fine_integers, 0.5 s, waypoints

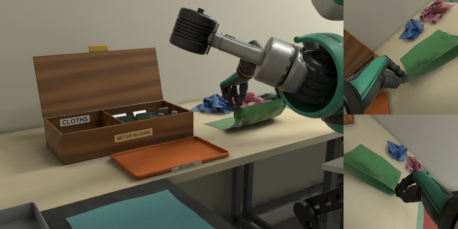R 461 -132 100, 1 0 -100, 100 0 1, 0, tips 15 40 125, 25 50 125, 7 49 126, -10 43 56, -22 42 51. L 463 92 98, 0 -1 -100, -100 0 0, 0, tips 14 -39 125, 24 -47 125, 6 -49 126, -10 -43 56, -22 -42 50. Base. Camera -514 946 434, 82 -50 -27, -52 -85 -1
46114,-13181,9983,22186,22152,35,0,1493,3982,12485,2457,4999,12533,673,4900,12629,-988,4264,5561,-2175,4172,5057,46259,9162,9778,22185,-22155,140,0,1361,-3903,12489,2438,-4656,12451,628,-4890,12552,-1000,-4311,5582,-2180,-4180,5046,0,0,0

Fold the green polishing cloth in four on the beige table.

44495,-13168,8883,22132,22295,-120,0,2164,8338,9857,1794,3008,11466,278,2723,11167,-1003,4207,5616,-2104,4089,5142,44676,9175,8700,22189,-22129,26,0,2111,-8351,9863,1562,-2724,11405,322,-2800,11163,-1039,-4275,5576,-2131,-4153,5067,0,0,0
